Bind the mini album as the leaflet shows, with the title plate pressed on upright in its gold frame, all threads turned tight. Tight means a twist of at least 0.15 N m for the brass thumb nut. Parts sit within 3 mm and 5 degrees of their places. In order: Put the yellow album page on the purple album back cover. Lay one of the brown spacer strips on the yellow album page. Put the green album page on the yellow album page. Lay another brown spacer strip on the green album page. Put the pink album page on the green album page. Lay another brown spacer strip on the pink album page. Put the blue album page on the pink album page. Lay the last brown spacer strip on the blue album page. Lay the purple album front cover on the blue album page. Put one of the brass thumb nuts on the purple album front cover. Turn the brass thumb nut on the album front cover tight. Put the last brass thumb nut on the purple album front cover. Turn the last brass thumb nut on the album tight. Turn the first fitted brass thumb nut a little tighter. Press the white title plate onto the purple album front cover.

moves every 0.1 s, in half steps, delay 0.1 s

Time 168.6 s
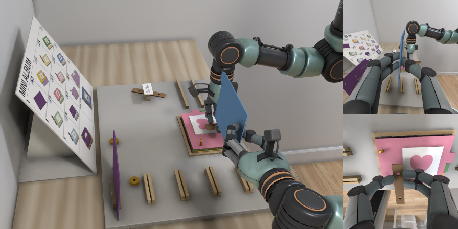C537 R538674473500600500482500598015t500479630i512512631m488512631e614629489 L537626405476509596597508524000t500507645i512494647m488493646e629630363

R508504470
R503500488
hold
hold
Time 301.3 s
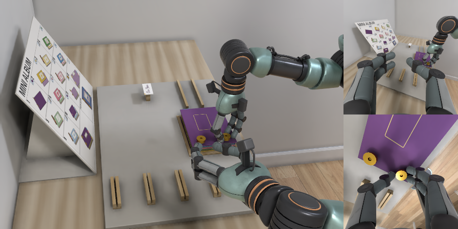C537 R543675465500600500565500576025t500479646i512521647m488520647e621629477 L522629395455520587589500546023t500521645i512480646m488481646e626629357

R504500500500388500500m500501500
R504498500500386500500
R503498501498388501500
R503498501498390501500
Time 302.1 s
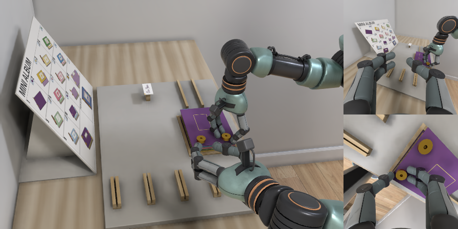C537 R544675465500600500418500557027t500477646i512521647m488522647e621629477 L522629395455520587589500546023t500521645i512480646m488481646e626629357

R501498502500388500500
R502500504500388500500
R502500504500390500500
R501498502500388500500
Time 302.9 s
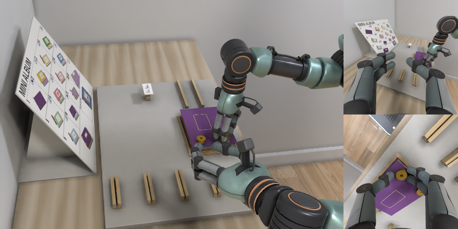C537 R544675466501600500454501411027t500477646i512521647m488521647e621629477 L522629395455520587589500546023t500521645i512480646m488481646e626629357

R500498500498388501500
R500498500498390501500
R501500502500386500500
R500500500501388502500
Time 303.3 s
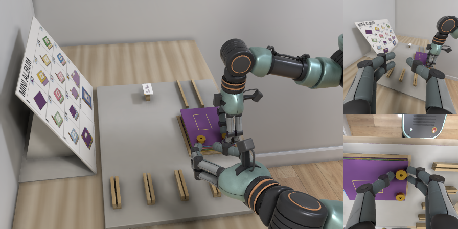C537 R543675466500600500535500406027t500477646i512521647m488521647e621629478 L522629395455520587589500546023t500521645i512480646m488481646e626629357

R500502500501388502500
R502502499500388500500
R502500499500392500500
R500500500500428500500
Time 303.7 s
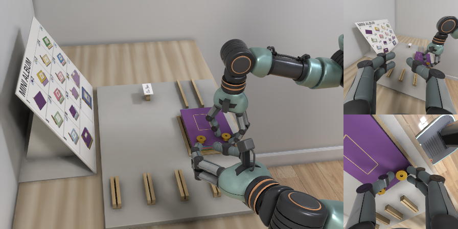C537 R543675466500600500593500463027t500477646i512521646m488521647e621629477 L522629395455520587589500546023t500521645i512480646m488481646e626629357

R501502502500472500500i500501500
Rm500501500
hold
Rt500504500i500497500m500497500
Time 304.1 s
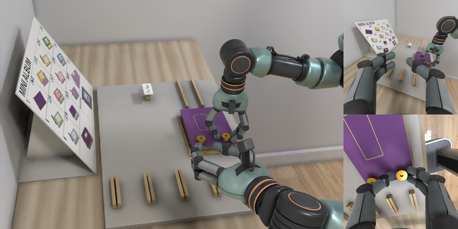C537 R543675466500600500600500495027t500477646i512521646m488521646e620629477 L522629395455520587589500546023t500521645i512480646m488481646e626629357

Rt500505500i500496500m500495500
hold
Rt500506500i500496500m500495500
Rt500506500i500501500m500500499
Rt500506500i500501500m500501500
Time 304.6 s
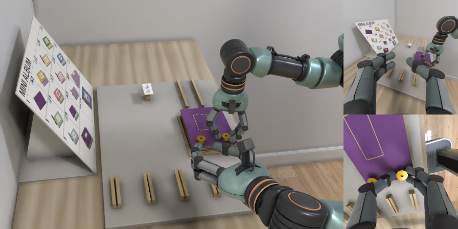C537 R543675466500600500600500495020t500481646i512518646m488518647e621629477 L522629395455520587589500546023t500521645i512480646m488481646e626629357

R503502501t500508497i500494498m500493498
Rt500515493i500485495m500485495
R504502500500506500500t500521488i500479492m500478491
R503500501500544500500m500480492
R503500501499590498500t500522489
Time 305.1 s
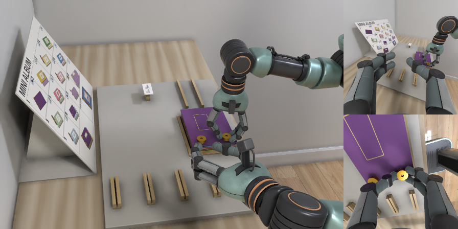C537 R543675466499600500600501494015t500485645i512517646m488516646e621629477 L522629395455520587589500546023t500521645i512480646m488481646e626629357

R504500503499612498500
R504500503500612500500m500483493
R504500503500614500500
R503500501500614500500
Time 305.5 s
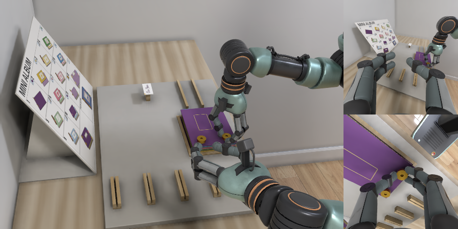C537 R543675466500600500569500428014t500485645i512517646m488515646e621629478 L522629395455520587589500546023t500521645i512480646m488481646e626629357

R503500501500614500500
R503500501500612500500
R502500499498616501500
R502500499498616501500
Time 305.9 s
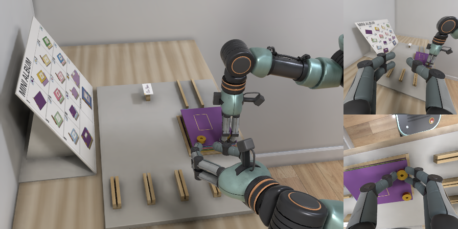C537 R543675466500600501492501400014t500485645i512517646m488515646e621629477 L522629395455520587589500546023t500521645i512480646m488481646e626629357

R502500499498612501500
R502500499500614500500
R502500499500614500500
R501500497498612501500
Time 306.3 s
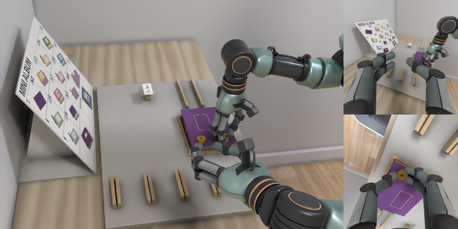C537 R544675466500600501418501442014t500485645i512517646m488515646e621629477 L522629395455520587589500546023t500521645i512480646m488481646e626629357

R499500498498614501500
R499500498498614501500
R499500498501612502500
R497500499501614502500
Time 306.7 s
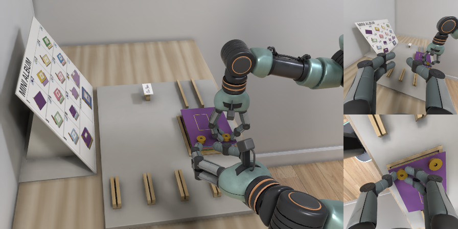C537 R544675466501600500403501523014t500485645i512517646m488515646e621629477 L522629395455520587589500546023t500521645i512480646m488481646e626629357

R498500501499612503500
R496500502498614501500
R496500502500614500500
R496500502500616500500
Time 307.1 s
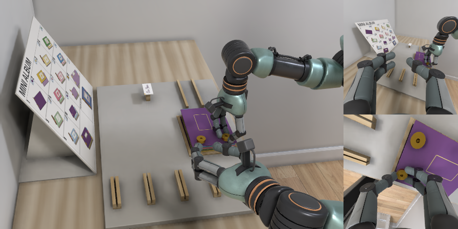C537 R544675465500600499453501588014t500485645i512516646m488515646e621629477 L522629395455520587589500546023t500521645i512480646m488481646e626629357

R499500503501616502500
R499500503501610502500
R499500503500572500500
R497500504500530500500
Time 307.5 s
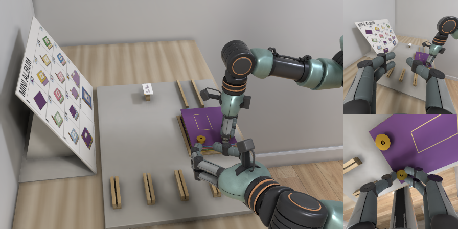C537 R544675465500600500534500594014t500484645i512516646m488515646e621629476 L522629395455520587589500546023t500521645i512480646m488481646e626629357

Rm500490496
hold
Rt500519491i500484495m500493498
R495500507501500502500t500508497i500493498m500497499
R496500506501496502500t500499500i500501500m500500499
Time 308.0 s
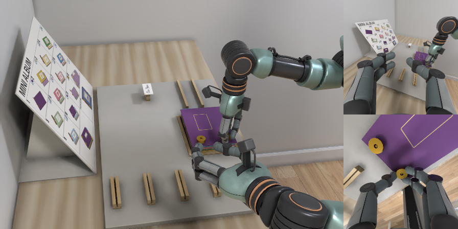C537 R544675465501600500545500589012t500484645i512517646m488510645e621629476 L522629395455520587589500546023t500521645i512480646m488481646e626629357

R496500506501486502500t500498500i500502500m500502500
R495500504501474502500t500497500i500503500m500503500
R497500504501446502500t500497500i500505500m500504500
R497500504499416503500
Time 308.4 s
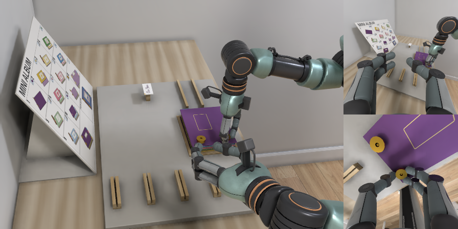C537 R544675465500600500536500593016t500481646i512518646m488511644e621629476 L522629395455520587589500546023t500521645i512480646m488481646e626629357

R496498502498400501500m500504500
R500498500500396500500i500503501m500502500
R502498499500396500500i500502501
R503498501500400500500
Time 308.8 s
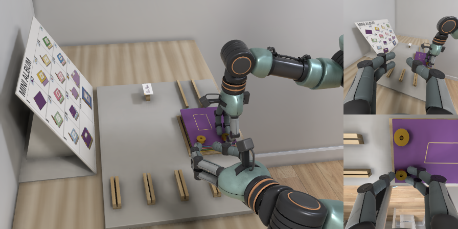C537 R543675465500600500468500595023t500479646i512522646m488517645e621629477 L522629396455520587589500546023t500521645i512480646m488481646e626629357

R503498501500398500500m500499500
R503498501500396500500
R504498503500398500500i500499500
R502500504500398500500i500497500m500498500
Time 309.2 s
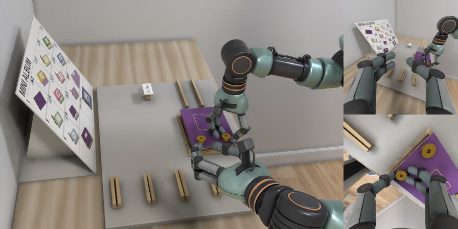C537 R544675465500600500411500546024t500479646i512523646m488517645e621629477 L522629395455520587589500546023t500521645i512480646m488481646e626629357

R501502502500398500500
R501502502500400500500
R502504504500400500500
R502504504500400500500t500499500m500499499
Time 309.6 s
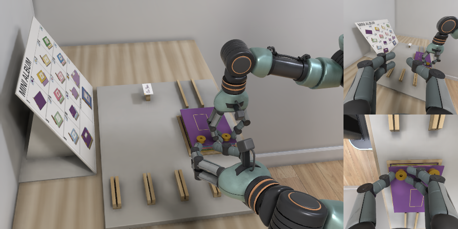C537 R544675466500600500404500471022t500479645i512521646m488516645e621629478 L522629395455520587589500546023t500521645i512480646m488481646e626629357

R501502502501432502500
R501502502501474502500i500499500m500499499
hold
R501502502500500500500
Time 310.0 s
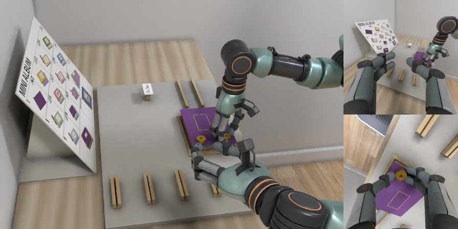C537 R544675466500600500430500429022t500479645i512520646m488516645e621629477 L522629395455520587589500546023t500521645i512480646m488481646e626629357

Rt500500501i500498501m500504502
Rt500503501i500496501
Ri500495500m500504502
Rt500504501i500499500
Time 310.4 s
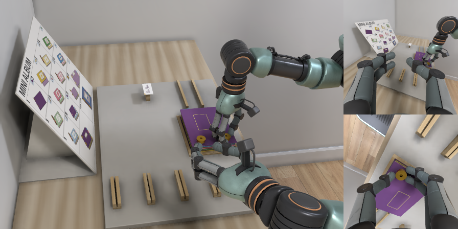C537 R544675466500600500430501428022t500480645i512519647m488518646e621629477 L522629395455520587589500546023t500521645i512480646m488481646e626629357

Rt500506500i500499499
hold
Rt500507499
Rt500504499i500496499m500498500
Rt500512495i500489497m500492498
Rt500520491i500483494m500485495
R500504500498504501500t500524488i500479492m500483493
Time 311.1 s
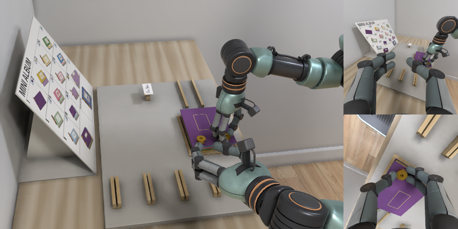C537 R544675466501600501430501428018t500484646i512520647m488518646e621629477 L522629395455520587589500546023t500521645i512480646m488481646e626629357

R501504502498532501500m500486494
R501504502500564500500t500524488i500479492
R499504503501554502500
R497504504503528501500i500481492m500484494
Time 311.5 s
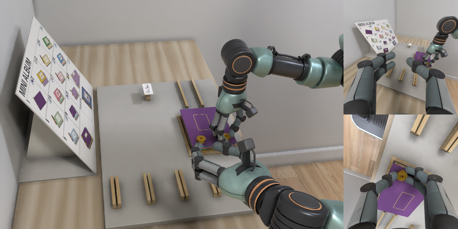C537 R544675465501600499417500445015t500485645i512518647m488517646e621629478 L522629395455520587589500546023t500521645i512480646m488481646e626629357

Rt500522489i500486494m500482493
hold
hold
R497502504501508502500
